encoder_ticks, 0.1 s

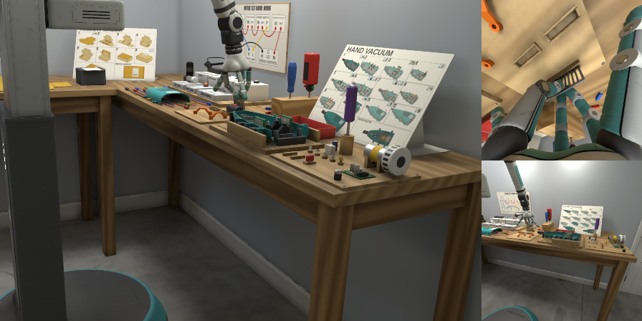R joints -7 52 101 -5 18 12, 621 66 921, 17 -1 -99, 99 1 17, 4, tips 0 -8 147, 113 -37 129, 7 8 148, -6 8 149, -113 -37 129. Torso joints 856. Base. Camera -225 -1512 1179, 46 84 -27, 88 -47 4
1964,2636,3197,1987,2250,2181,4,0,-8,147,113,-37,129,7,8,148,-6,8,149,-113,-37,129,856,0,0,2048

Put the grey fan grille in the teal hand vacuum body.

1965,2629,3201,1989,2255,2179,0,0,-3,144,112,-37,129,1,1,147,-2,2,145,-113,-37,128,856,0,0,2048
